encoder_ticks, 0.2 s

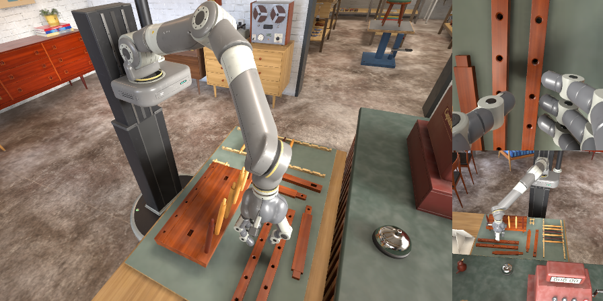R joints 0 70 -39 66 26 65 113, 721 -248 896, 4 -4 -100, -99 -14 -3, 29, tips 0 -27 176, 30 25 178, 0 25 178, -30 25 178. Torso joints 865. Base. Camera 856 -586 1500, -45 63 -64, 83 55 -5
2046,2841,1607,2801,2344,2782,3329,29,0,-27,176,30,25,178,0,25,178,-30,25,178,865,0,0,2048

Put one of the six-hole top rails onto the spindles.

2082,2874,1614,2747,2326,2836,3321,29,0,-27,175,30,25,178,0,25,178,-30,24,178,865,0,0,2048
